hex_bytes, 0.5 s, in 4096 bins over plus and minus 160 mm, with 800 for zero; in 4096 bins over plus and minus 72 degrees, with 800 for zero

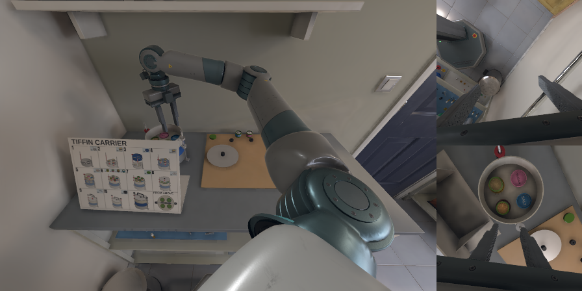R -209 361 542, 0 100 1, 68 -1 74, 49. L -496 272 -369, 0 100 0, -71 0 -70, 128. Base. Head -45 41. Camera 1465, 0 66 75, 100 0 0

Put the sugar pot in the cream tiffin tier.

48FAA276A7D180F5AF94B8027FA7FD800800800000800800800800800
